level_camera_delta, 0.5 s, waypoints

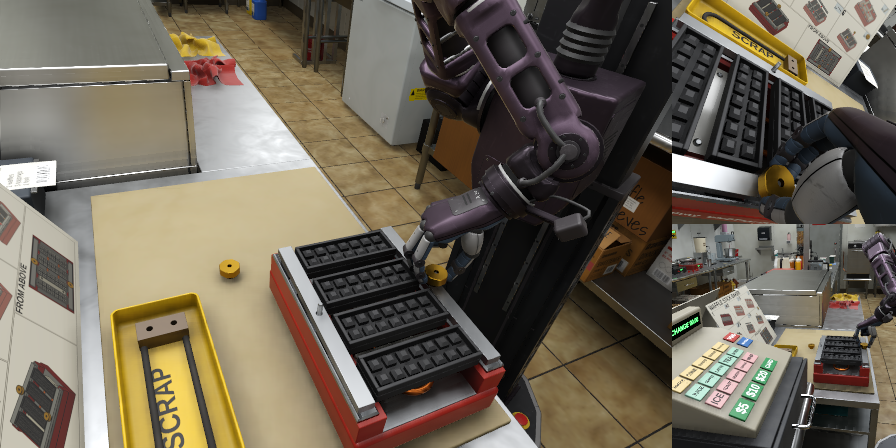R 166 371 414, 0 100 0, -100 0 0, 20, tips 12 23 104, 19 56 105, 4 55 104, -8 34 52, -17 33 47. Base. Camera 484, 7 60 80, 99 -11 0

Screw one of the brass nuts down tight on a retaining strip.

R500500500500544500486t506512496i500493498m501494499r500500496l500500496 B500500500
